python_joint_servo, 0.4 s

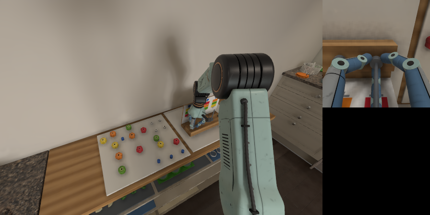R joints 29 33 94 3 50 -91, 453 -258 65, -3 2 -100, 51 86 0, 19, tips 0 -18 147, 15 9 146, -16 9 147. Torso joints 308. Base. Head -27 39. Camera 46 171 662, 69 -35 -63, -45 -89 0
arm.servo_j([0.513, 0.578, 1.643, 0.061, 0.878, -1.592])
arm.gripper.move(0.019)
arm.move_thumb(0.000, -0.018, 0.147)
arm.move_index(0.015, 0.009, 0.146)
arm.move_middle(-0.016, 0.009, 0.147)
torso.move(0.308)
base.move(0.000, 0.000, 0.000)
head.move(-0.472, 0.688)

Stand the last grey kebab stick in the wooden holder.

arm.servo_j([0.513, 0.577, 1.642, 0.060, 0.881, -1.592])
arm.gripper.move(0.018)
arm.move_thumb(0.000, -0.019, 0.147)
arm.move_index(0.015, 0.010, 0.146)
arm.move_middle(-0.017, 0.009, 0.147)
